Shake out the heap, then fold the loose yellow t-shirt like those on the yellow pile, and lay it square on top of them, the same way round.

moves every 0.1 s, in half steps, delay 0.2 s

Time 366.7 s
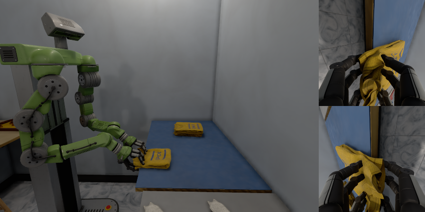C514 R470641460575565508435576502036t519474647i518526647m482526646r482474647e356597416 L471641488575565487565424497036t518526647i518474646m482474647r482526647e363599543

R494504500500500488500r500501500 L494504500498500488500
R494506500498500488500 L496504500500500488500
R494504500498500490500 L496504500500500490500
R496504500500500490500 L496504500500500490500t500498500
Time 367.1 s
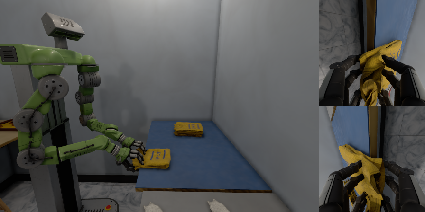C514 R469642460581558507441581502036t519474647i518526647m482526646r482474647e355597413 L470641489580558487559419498036t518526646i518474646m482474647r482526647e361599546

R496504500500500492500 L496504500500500492500
R498502502500500494500t499503499 L498502500498500494500
R498502502r500502500 L498500500t501498500
L498500500500500498500
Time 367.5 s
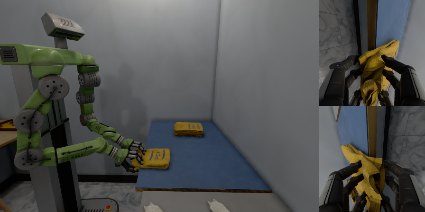C514 R468642461584553507446584501036t519474647i518526647m482526646r482474647e354596411 L470642488583554487554416498036t518526647i518474646m482474647r482526647e360599547

Lr500499499
Lt500498499
hold
Rt501503499 Lr500499500
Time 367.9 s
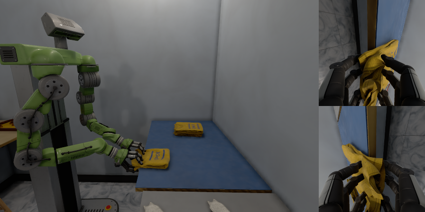C514 R468642461585553507447585501036t518474646i518526647m482526646r482474647e354596411 L469642488584553487553415498035t519526646i518474646m482474647r482526646e360599548

hold
R500498500 Lt500498500
R500496500t500503500 L500496502
R500492498 L500492502500502502500
R500490498500500502500 L500490500
R502488500 L502490498500500502500
R504488500502500504500r500499500 L504488500500500504500t499500500r500501500
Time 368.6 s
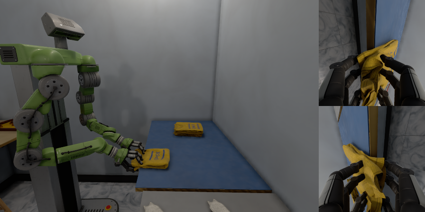C514 R468641460584554507446584502034t519476646i518526647m482526646r482475647e354596411 L469641489583554486554416497034t519524646i518474646m482474647r482525646e360598548

R504488500t500499500 L506486500500500504500t500501500
R506488500500500504500t500498500 L506488500500500504500
R506488500 L506490500
R506490500500502502500 L506490500500500502500t500501500
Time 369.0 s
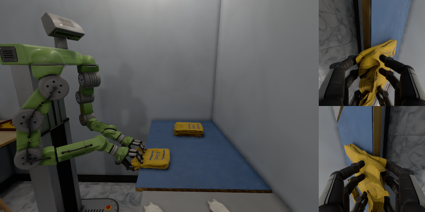C514 R469638460583556508444583502034t519476646i518526647m482526646r482475647e354596413 L470638489582556486556417498035t518525646i518474646m482474647r482526646e360598547

R506492500500502502500 L506494500500500502500
L504496500
hold
R500500500
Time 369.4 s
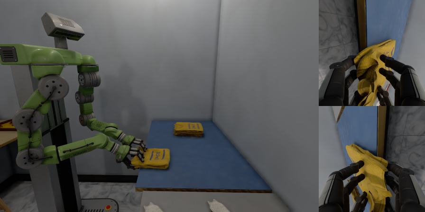C514 R470637460582557507443582502035t519475646i518526647m482526646r482474647e355596414 L471637489581557486557418498036t518526646i518474646m482474647r482526646e361598545

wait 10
Rt500504500i500496500m500496500r500504500 Lt500496500i500504500m500505500r500497500
Rt500505500i500495500m500495500r500505500 Lt500495500i500505500m500506500r500496500
Ri500495500r500505500 Lr500496500
Rt500505500i500495500m500495500r500505500 Lt500495500i500505500m500506499r500496500
Rt500505500i500495500m500495500r500505500 Lt500495500i500505500m500506499r500496500
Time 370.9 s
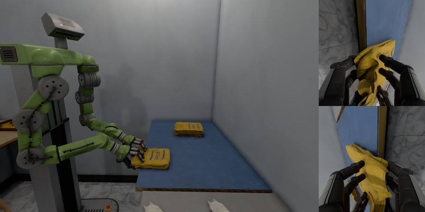C514 R470637460582557507443582502028t519479646i518523647m482522646r482478647e355596414 L472637489581557486557418498029t518522646i518477646m482478647r482523646e361598545

Rt500505500i500495500m500495500r500505500 Lt500495500i500505500m500506500r500496500
Rt500505500i500494500m500495500r500506500 Lt500495500i500505500r500496500
Rt500505500i500499500m500495500r500506500 Lt500495500i500499500m500504500r500496500
Rt500505500m500495500r500506500 Lt500495500i500499500m500505500r500496500
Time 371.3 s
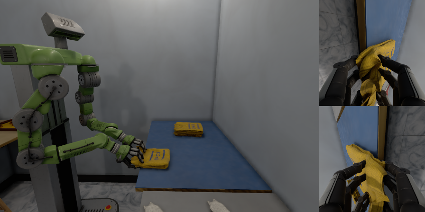C514 R470637460582557507443582502019t519484647i518518647m482518647r482483647e355596414 L471637489581557486557418498019t518516646i518482647m482484647r482519646e361598545

Rt500505500m500494500r500506500 Lt500495500m500505500r500496500
Rt500506500m500494500r500506500 Lt500495500m500505500r500496500
Rt500506499m500493499r500507499 Lt500495500m500505500r500496500
Rt500506500m500498499r500508499 Lt500495500m500506500r500495500
